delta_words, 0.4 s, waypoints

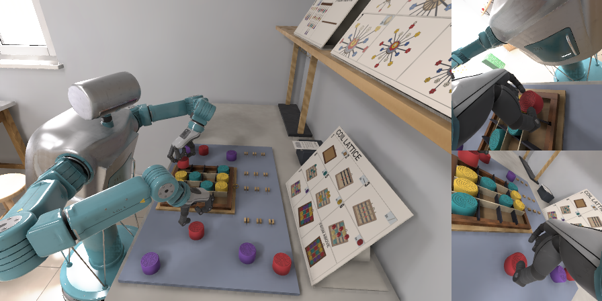R -78 547 532, 1 100 1, 75 -1 66, 32, tips 16 14 109, 15 80 110, 6 44 74. L -165 537 829, -1 100 1, 75 0 66, 25, tips 17 -20 107, 16 -75 108, 6 -44 63. Base. Camera 616, 1 51 86, 100 -1 0

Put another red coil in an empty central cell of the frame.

R left 5 down 18 near 16 tipaway 0 open 1t500501500i500500500m500500500 L away 1 tipaway 0 close 15t500495499i501505499m500500500 B500501500
